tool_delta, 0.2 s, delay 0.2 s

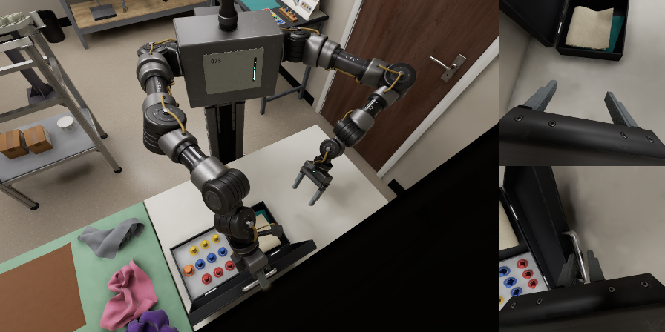R 64 729 120, 34 83 -45, 41 -56 -72, 21. L 249 877 448, -36 81 -46, -48 26 84, 90. Base. Camera 1835, 4 84 55, 100 -5 0

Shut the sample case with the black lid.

R500500507500500500500 L500501499500500500500 B500500500
